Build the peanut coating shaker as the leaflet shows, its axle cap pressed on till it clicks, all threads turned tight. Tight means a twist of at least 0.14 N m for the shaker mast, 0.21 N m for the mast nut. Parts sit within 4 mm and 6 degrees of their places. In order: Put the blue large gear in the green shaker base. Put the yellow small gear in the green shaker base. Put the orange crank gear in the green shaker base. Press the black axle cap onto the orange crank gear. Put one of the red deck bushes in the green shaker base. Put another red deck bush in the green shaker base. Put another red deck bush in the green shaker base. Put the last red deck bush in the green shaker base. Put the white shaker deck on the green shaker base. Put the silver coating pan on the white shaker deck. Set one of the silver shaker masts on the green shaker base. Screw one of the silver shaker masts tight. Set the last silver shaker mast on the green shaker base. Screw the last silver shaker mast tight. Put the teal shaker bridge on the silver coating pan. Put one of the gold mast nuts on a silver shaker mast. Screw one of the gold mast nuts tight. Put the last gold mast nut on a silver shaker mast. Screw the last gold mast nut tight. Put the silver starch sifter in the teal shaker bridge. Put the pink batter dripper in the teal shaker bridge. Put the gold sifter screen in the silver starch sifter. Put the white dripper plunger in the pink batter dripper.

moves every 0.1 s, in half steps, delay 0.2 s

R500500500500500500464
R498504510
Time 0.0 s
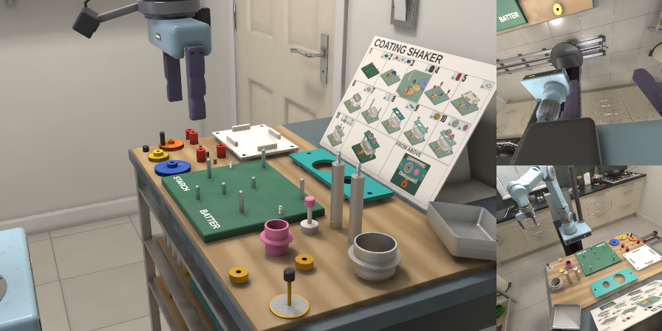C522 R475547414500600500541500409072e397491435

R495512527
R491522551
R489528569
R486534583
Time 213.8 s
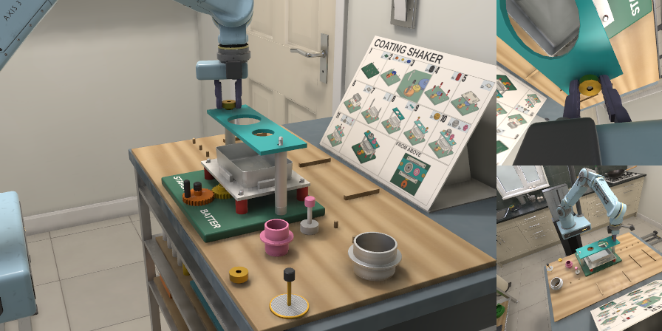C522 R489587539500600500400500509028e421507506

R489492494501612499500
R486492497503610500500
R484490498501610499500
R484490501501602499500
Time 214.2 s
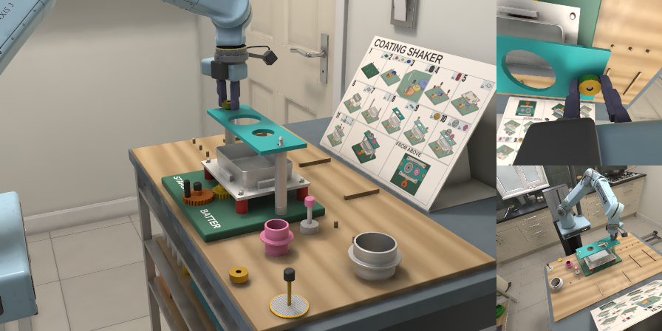C522 R488587536500600500441500581028e415510512

R487490504501566499500
hold
R496490507503502500500
hold
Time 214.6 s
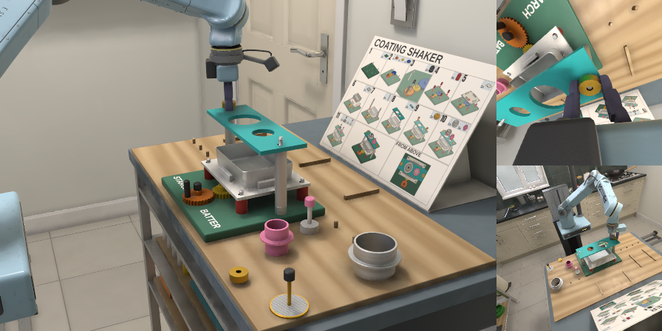C522 R486587535500600500496500600028e409515518

hold
R494490506503518500500e487514515
R490490507503534500500e478530529
R493490507501524499500e484522521
R493490507e490506507
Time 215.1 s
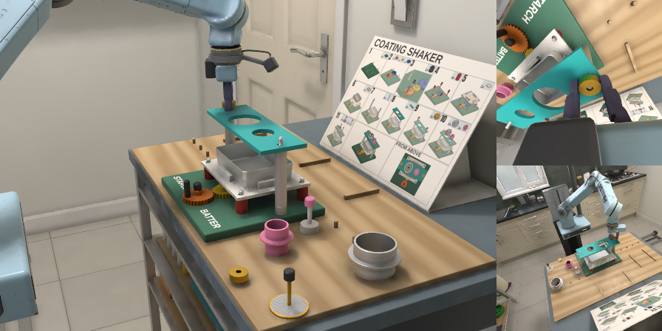C522 R486587535500600500506500600028e408516520

R496490507503500500500
hold
R494490506503500500500
R493490507503516500500e489516514
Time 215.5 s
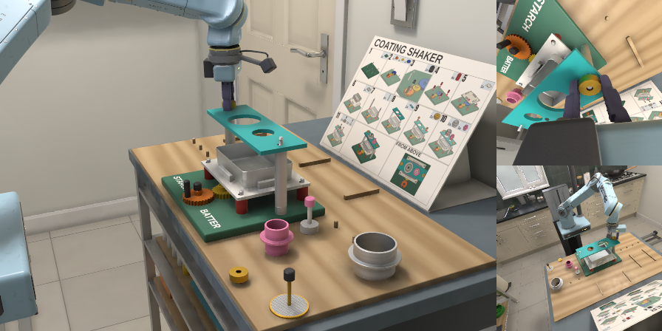C522 R486587535500600500514500599028e406520523

R490490507503530500500e484536527
R491490508503524500500e487526518
Re494506506
hold
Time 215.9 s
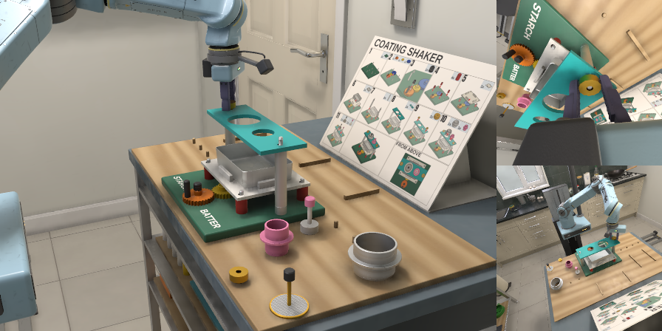C522 R485587535500600500529500596028e405525526

hold
R493490507501498501511
hold
hold
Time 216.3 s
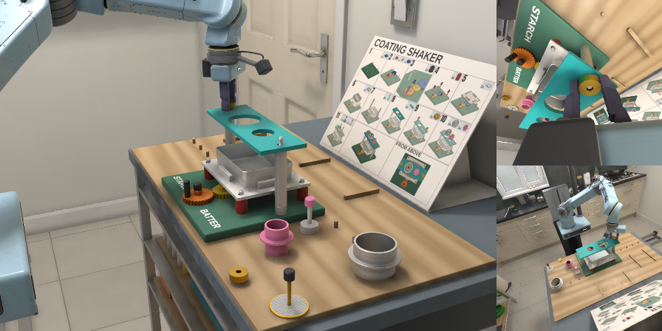C522 R485587535500600500531500595028e404526527

R499496507
R503500506501490501500
R507500501503452500500
R513500499500410500500
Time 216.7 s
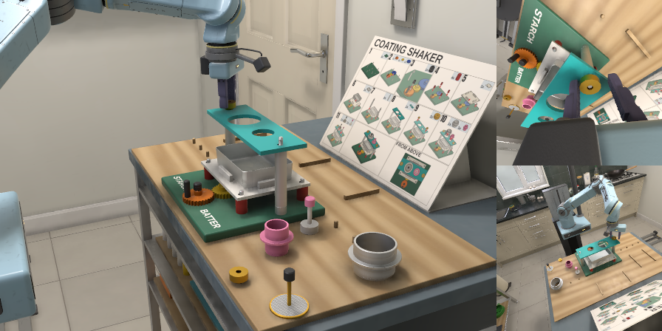C522 R484586535500600500531500595039e404525527

R517500500500390500500
R518500504500388500500
R517502509500386500500
R514502511499386501500
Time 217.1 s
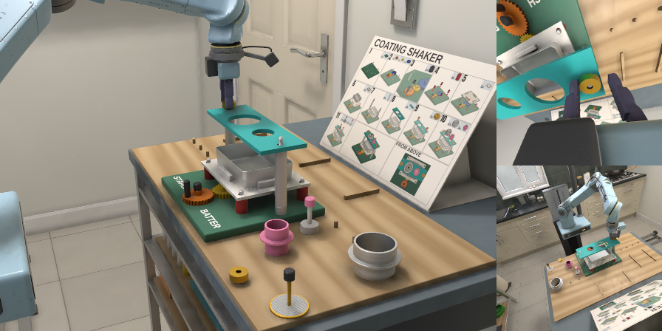C522 R487586535500600501468500595039e407519522

R510502516499388501500
R508502517500386503500
R504502516499388501500
R501502516500386500500
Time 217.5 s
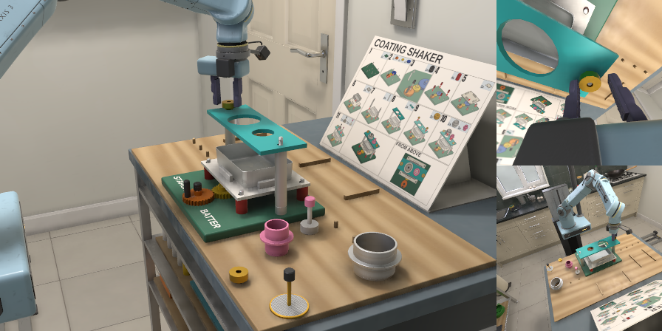C522 R490586538500600501409500540039e414513515

R496500516500386500500
R491500511499396501500
R493500507499438501500
R499500501500478500500
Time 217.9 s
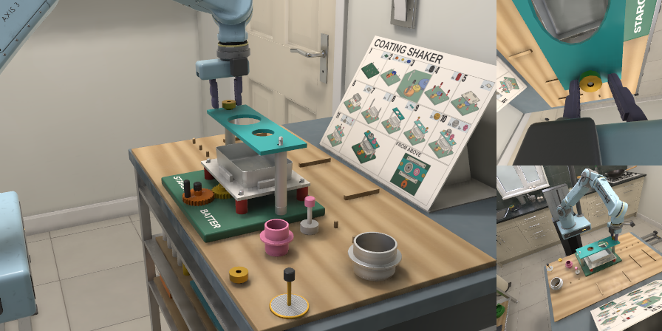C522 R489586541500600501409501458039e419509509

hold
hold
R500500500500500500461
hold
